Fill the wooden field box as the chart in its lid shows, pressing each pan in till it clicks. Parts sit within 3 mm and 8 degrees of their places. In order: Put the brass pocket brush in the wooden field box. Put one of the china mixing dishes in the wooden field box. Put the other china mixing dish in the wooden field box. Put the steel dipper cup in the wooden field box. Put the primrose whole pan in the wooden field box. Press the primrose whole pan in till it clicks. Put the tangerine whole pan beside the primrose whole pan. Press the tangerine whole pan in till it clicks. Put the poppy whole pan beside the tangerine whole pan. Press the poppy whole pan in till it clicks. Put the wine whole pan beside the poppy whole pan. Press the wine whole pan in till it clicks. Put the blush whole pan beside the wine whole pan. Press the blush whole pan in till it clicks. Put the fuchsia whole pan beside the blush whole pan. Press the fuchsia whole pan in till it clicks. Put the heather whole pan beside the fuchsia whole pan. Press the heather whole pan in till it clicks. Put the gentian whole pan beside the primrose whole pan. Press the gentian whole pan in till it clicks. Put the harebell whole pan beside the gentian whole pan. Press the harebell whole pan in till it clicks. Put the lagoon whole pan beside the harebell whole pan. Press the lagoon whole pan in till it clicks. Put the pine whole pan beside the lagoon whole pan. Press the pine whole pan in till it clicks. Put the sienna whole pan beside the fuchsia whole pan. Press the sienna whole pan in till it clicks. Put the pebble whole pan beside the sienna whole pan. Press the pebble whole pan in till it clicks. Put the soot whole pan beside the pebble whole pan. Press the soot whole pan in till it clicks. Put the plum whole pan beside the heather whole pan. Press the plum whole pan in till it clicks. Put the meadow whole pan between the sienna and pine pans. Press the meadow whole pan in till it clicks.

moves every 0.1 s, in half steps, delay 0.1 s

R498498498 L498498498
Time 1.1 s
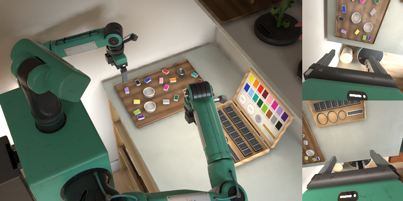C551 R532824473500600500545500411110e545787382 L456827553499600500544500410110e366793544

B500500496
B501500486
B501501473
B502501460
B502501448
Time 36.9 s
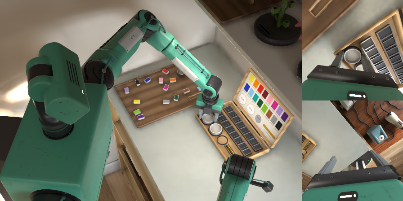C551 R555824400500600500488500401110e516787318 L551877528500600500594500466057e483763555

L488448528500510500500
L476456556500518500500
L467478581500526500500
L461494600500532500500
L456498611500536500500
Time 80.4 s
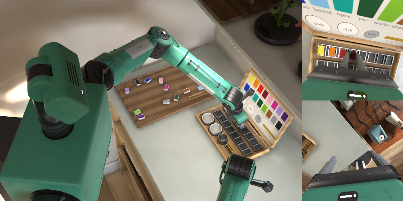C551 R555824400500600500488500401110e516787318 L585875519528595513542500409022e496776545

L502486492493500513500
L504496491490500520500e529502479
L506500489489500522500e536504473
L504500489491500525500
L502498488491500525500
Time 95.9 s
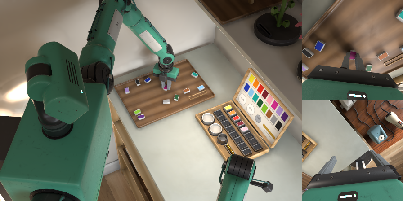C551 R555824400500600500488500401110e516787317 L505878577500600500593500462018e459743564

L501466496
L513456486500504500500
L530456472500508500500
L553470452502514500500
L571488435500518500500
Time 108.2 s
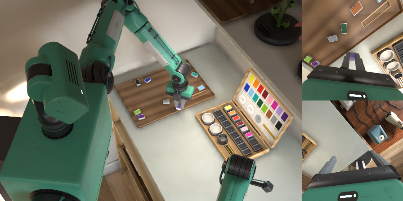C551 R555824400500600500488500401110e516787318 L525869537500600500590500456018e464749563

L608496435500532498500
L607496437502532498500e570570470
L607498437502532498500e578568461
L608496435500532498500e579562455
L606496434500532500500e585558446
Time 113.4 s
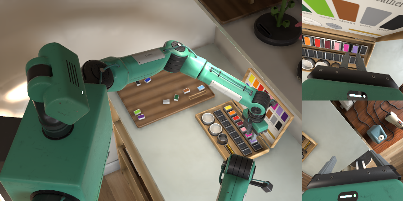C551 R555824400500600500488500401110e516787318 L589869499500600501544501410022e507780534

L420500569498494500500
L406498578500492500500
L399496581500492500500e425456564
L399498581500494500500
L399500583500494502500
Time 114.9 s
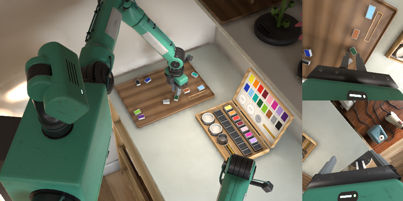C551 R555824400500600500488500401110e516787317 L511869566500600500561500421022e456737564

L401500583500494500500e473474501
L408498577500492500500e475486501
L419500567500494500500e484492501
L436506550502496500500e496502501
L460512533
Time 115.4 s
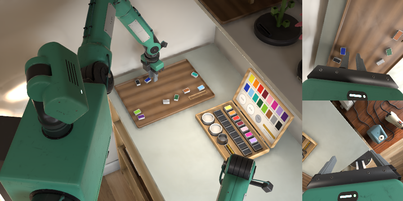C551 R555824400500600500488500401110e516787317 L486869588500600500566500425022e451732564

L478516516500498502500
L491512504
L498506498
hold
hold
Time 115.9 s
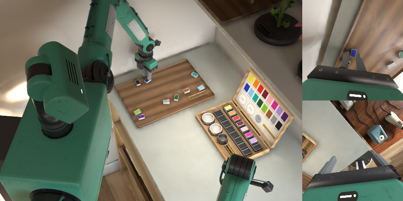C551 R555824400500600500488500401110e515787317 L483873591500600500567500426022e452734564

hold
L499508496500500500507
L501520494
L501524496
L500518498
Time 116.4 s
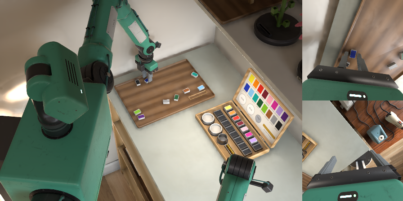C551 R555824400500600500488500401110e516787317 L483876590499600500567500425029e454737564

L498510498
hold
hold
hold
L498496498500500500471
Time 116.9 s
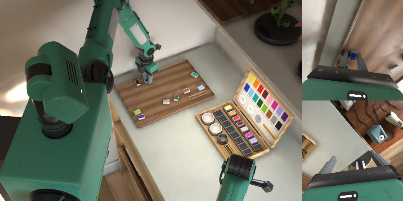C551 R555824400500600500488500401110e516787317 L483878590500600500567500425029e454738564

hold
hold
hold
L498496500
L498482500
L501468496
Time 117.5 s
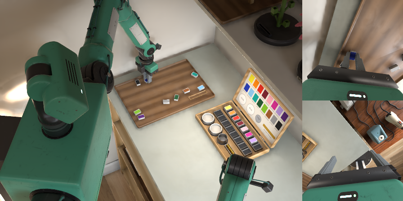C551 R555824400500600500488500401110e515787317 L483877590499600500567500425018e454737564

L513456486500502498500
L532456474500504498500
L556470459500506500500
L573488446500508500500
L587498436500510500500
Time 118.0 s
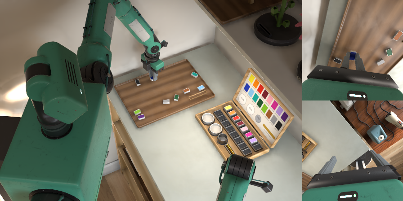C551 R555824400500600500488500401110e515787317 L495869582500600500563500423018e453733564

L592498431500510500500
L596496430500510500500
L594496432500510498500
L594496430500510498500
L594496430500510500500
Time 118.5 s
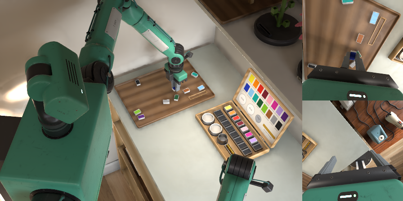C551 R555824400500600500488500401110e516787317 L521869564500600500556500417018e460744564

L596496430500510500500
L596498430500510498500
L596496430500510498500
L592496431500512498500
L585496436500510500500
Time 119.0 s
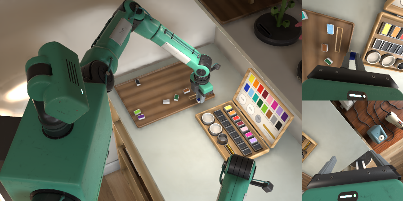C551 R555824400500600500488500401110e516787317 L548869545500600500547500412018e473760559

L575498444500508500500
L558504457502506498500e551534472
L537510471502504498500
L517512485
L501512494
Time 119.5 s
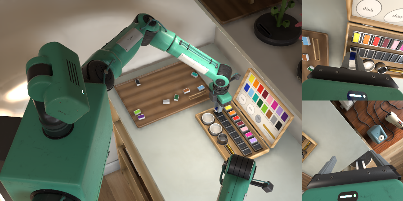C551 R555824400500600500488500401110e516787317 L563871535500600501543501410018e484768553

hold
hold
L498498498
hold
hold
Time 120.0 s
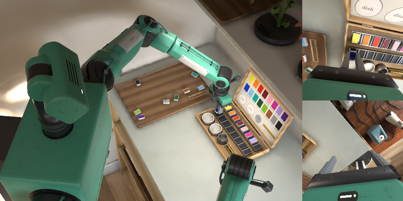C551 R555824400500600500488500401110e515787318 L563873535500600501543501410018e485769553

L496504499
L496510499
L498512498
L498510500
L498508500
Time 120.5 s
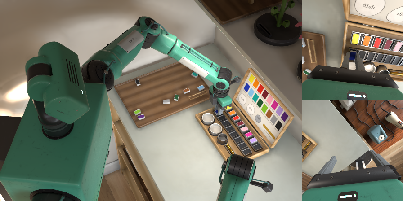C551 R555824400500600500488500401110e515787318 L563875535500600501543500410018e485771552

L496506497
L496502497
hold
hold
L496502497500502502510
L496502497500502502504
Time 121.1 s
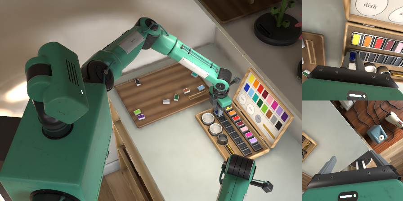C551 R555824400500600500488500401110e516787318 L562876536500600501543501409018e486771552

L496502497500500500500
hold
L498500498
hold
L498494498
L498484498
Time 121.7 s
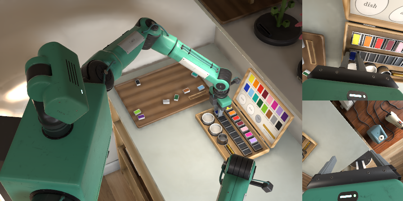C551 R555824400500600500488500401110e516787318 L562876536500600501542501409022e486771552

L497478505
L490486518
L487496522
L491504512
L497518504
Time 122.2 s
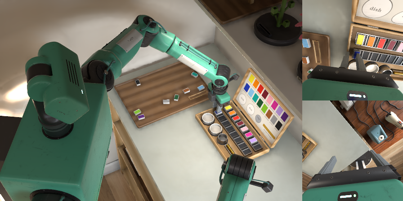C551 R555824400500600500488500401110e516787317 L561874539500600500542501409022e484769553

L500540498
L498552498500500500500
L498552500
hold
hold
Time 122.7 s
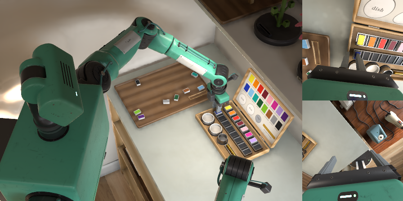C551 R554824400500600501488501401110e516787318 L561875539501600498542498409021e484771552

hold
L498514500
L497480504
L493466515504498501500
L481462531
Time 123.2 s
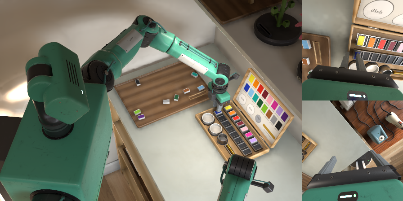C551 R556825401499600500487500401110e516787318 L562872541500600499543499409022e482768554

L465472552502496498500
L461488571502494500500
L462498586500492500500
L462502592500492500500
L461500588500492500500
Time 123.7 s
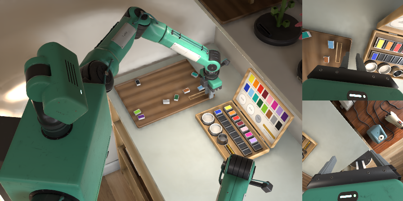C551 R555824400500600500488500401110e516787318 L552869561500600500548500412022e475761558

L464500574500494500500
L472504557500494500500
L480512535
L490514516
L495514505
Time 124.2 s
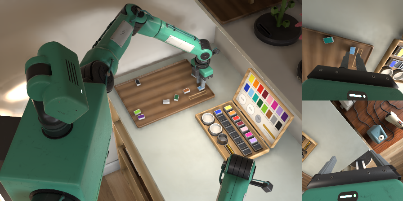C551 R555824400500600500488500401110e515787317 L546872575500600500551500414022e472761559

hold
hold
L498496498
hold
L498498498500498500507
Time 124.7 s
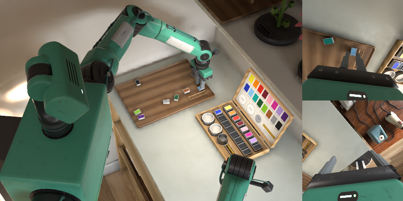C551 R555824400500600500488500401110e516787317 L545873575500600500551500414022e473762559

L502502498e515504495
L506508499500498500500e520510492
L504510499e514516493
L498512500
L496514499
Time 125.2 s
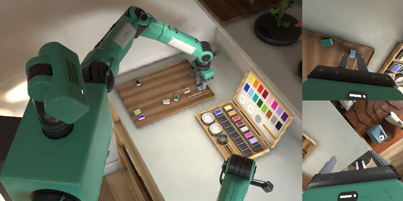C551 R555824400500600500488500401110e516787317 L547876575500600500552500415029e475763558

L498514498
L498508498
hold
hold
L496498497500498500471
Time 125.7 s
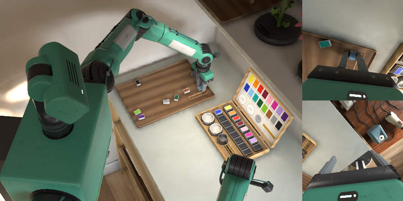C551 R555824400500600500488500401110e516787317 L547878575500600500552500415029e476765557

hold
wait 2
L498494500
L498482500
L499466496
L504454482502502498500
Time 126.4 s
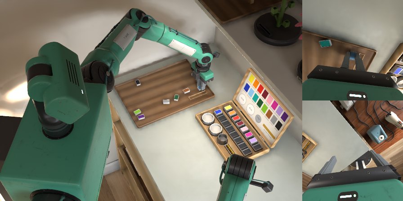C551 R555824400500600500488500401110e516787317 L547876575499600500553500415018e474763558

L512452464
L522468441500504500500
L530488423500506502500
L536498407500508500500
L537498403500506500500
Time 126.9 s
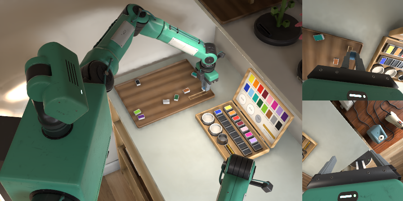C551 R555824400500600500488500401110e516787317 L553869561499600501550501413018e476762558

L537496401498506500500
L537496403500506500500
L534496407500508498500
L531496419500506498500
L523504439500504500500e533520478
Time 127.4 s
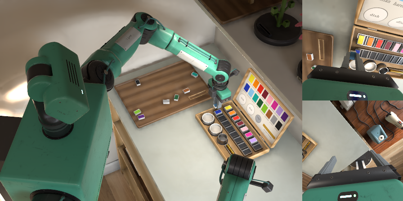C551 R555824400500600500488500401110e516787318 L563869536500600500544500410018e485769553

L514512460e528516481
L506514481
L499512494
hold
hold
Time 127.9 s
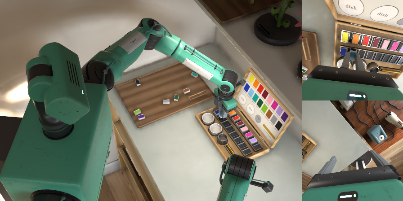C551 R555824400500600500488500401110e516787318 L566872529500600500543500410018e488771551

hold
L496506497500502500500
L496514497
L496516497
L498512498
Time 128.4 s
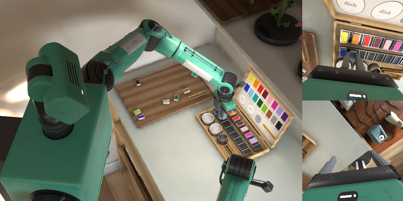C551 R555824400500600500488500401110e516787318 L566875528500600500542500409018e489772550

L498508498
L496504497
L496504497
hold
hold
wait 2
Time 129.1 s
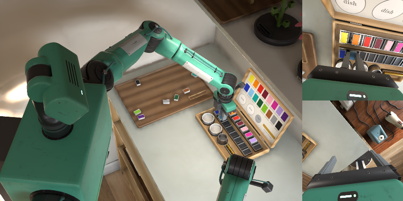C551 R555824400500600500488500401110e516787318 L566876528500600500542500409018e489773549

hold
L496504499500500500510
L496504499500500500504
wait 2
L498494498
L498482498
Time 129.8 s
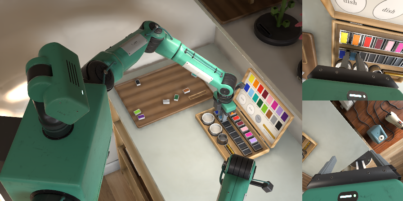C551 R555824400500600500488500401110e516787318 L566876528500600500542500409022e489773549

L502478490
L506486479
L507496477
L505504485
L501518494
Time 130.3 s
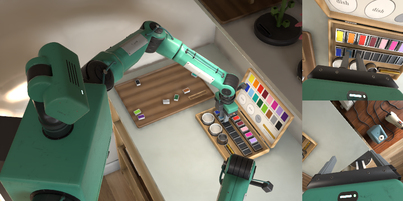C551 R555824400500600500488500401110e516787318 L568874525500600500542500409022e490774549

L498540498
L498548500
L498550500
hold
L496550499
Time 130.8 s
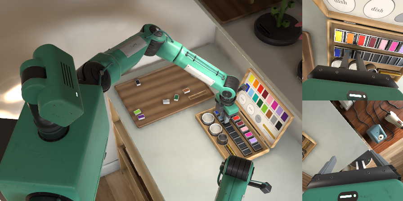C551 R554824399500600501488501401110e516787318 L568875525499600503543503410023e492775547

hold
L496530499
L496494499
L494472511495506497500
L486460530496514497500
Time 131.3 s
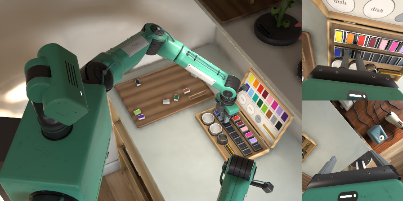C551 R556825401499600500487500401110e516787318 L569873526499600501541502409022e490774549

L470466555498526498500
L461482580498538498500
L458494602498546498500e469470522
L458500614500552500500
L457502620500554500500
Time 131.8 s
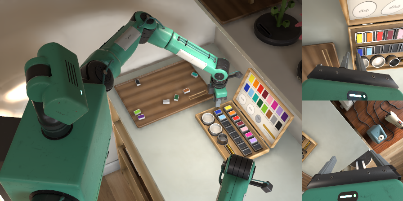C551 R555824400500600500488500401110e516787318 L559869549500600500505500400022e480764556

L453500619500556500500
L452496621500556498500
L453498619500556498500
L453498615502554500500
L457498606502550500500
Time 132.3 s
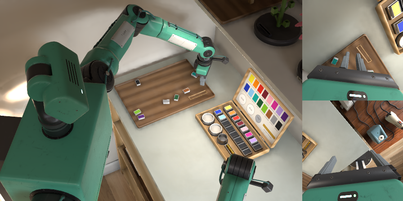C551 R555824400500600500488500401110e515787317 L546869582500600500455500411022e473761559

L466504585502542500500
L476512558500530498500
L483514533500518498500
L491512512
L498508500
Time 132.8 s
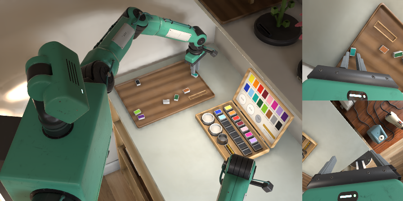C551 R555824400500600500488500401110e515787317 L541872597501600500435500424022e473764558

L498502498
L498498498
hold
hold
L499508496500498500507
L501520494
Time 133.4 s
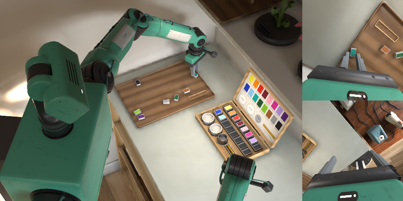C551 R555824400500600500488500401110e515787317 L541874597500600500436500424029e474766558

L501524494
L498518498e519518490
L496508499
hold
hold
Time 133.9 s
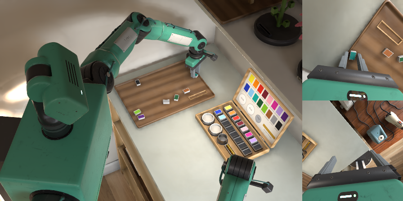C551 R555824400500600500488500401110e516787317 L541877596501600500436501423029e476768556

L496502499
L496498499
hold
hold
hold
L496498499500500500471
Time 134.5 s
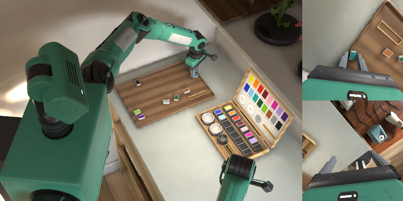C551 R555824400500600500488500401110e516787318 L541877596501600500436500423029e476768557

hold
hold
hold
L496488497
L496474497
L502460488502496500500
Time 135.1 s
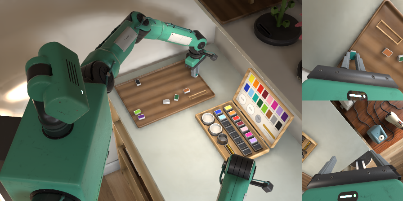C551 R555824400500600500488500401110e516787317 L541876597500600500436500423018e475766557

L508454471500488500500
L517462448500478500500
L526480424500468500500
L534494405500460502500
L538498396498456502500
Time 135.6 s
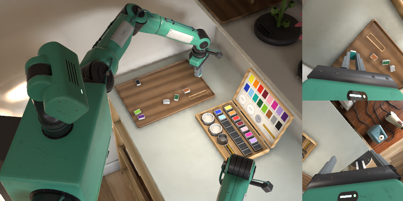C551 R555824400500600500488500401110e516787317 L546868584500600501452501412018e473760559

L539496390500454500500
L537496389500454500500
L537496391500454500500
L537496389498452500500e534520483
L539496392498452500500e539520480
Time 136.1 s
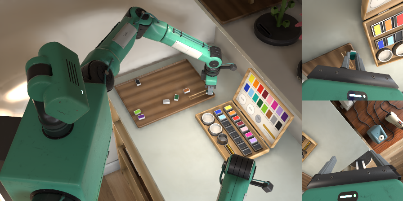C551 R555824400500600500488500401110e516787317 L557868554500600501493501400018e479764556

L539496390500452500500
L536496395500456500500
L532496407500460500500
L527500422498466500500
L518508444500476500500
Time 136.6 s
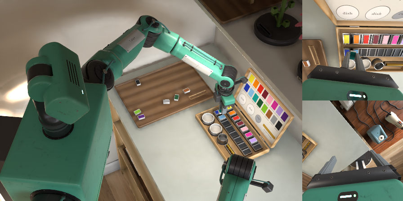C551 R555824400500600500488500401110e516787318 L568868527500600500534500406018e489771550

L509514467500486500500
L501514486500494500500
L498508498
L496502499
hold
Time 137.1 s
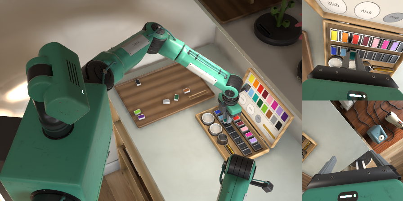C551 R555824400500600500488500401110e516787318 L570872521500600500542500409018e492774548

hold
L498498498
L498502498
L496508497
L495512497
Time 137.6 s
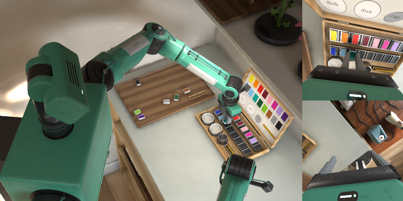C551 R555824400500600500488500401110e516787318 L570873521500600500542500409018e492774547

L496512497
L498508498
L498506498
hold
hold
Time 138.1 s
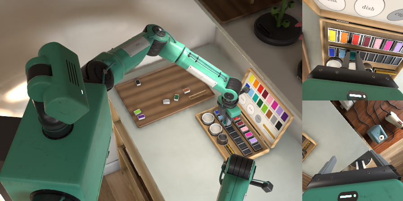C551 R555824400500600500488500401110e516787318 L570875521500600500542500409018e492775547

hold
L496504497500500500510
L496504497500500500504
hold
L498498500
L498492498
